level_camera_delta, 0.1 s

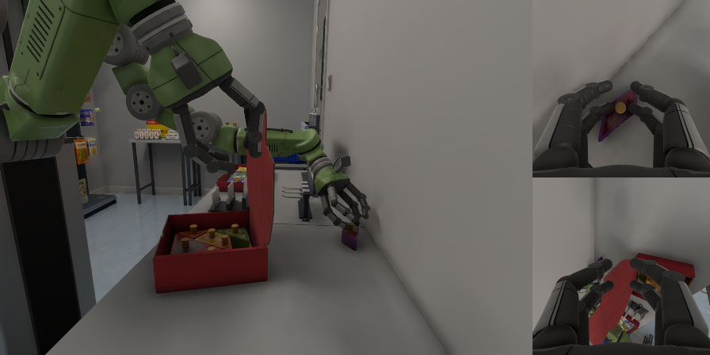R -39 54 384, 44 85 29, -85 50 -17, 24, tips 18 -20 146, 18 20 147, -18 20 147, -18 -20 146. L 219 260 674, 39 66 -64, -85 0 -52, 24, tips 18 20 147, 18 -20 147, -18 -20 147, -18 20 147. Base. Camera 1083, 0 23 97, 100 -1 0

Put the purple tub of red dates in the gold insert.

R500500500500500500501t500500500i500500499m500500501r500500500 L500503500500500500499t500500500i500500500m500499500r500500500 B500500500
